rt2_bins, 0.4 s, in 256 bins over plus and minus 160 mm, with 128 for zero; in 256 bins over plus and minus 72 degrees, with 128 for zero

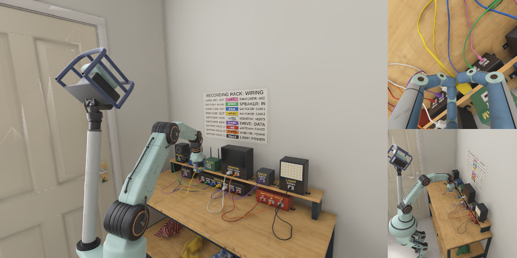R 582 208 152, 18 7 -98, 95 26 19, 5, tips 0 -2 131, 14 8 133, -11 5 131. Base. Camera -325 -626 628, 72 68 -15, 68 -73 -5

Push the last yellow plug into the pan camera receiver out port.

0 166 133 122 129 127 135 255 128 128 128 128 128 128 128 128 128 128 128 128
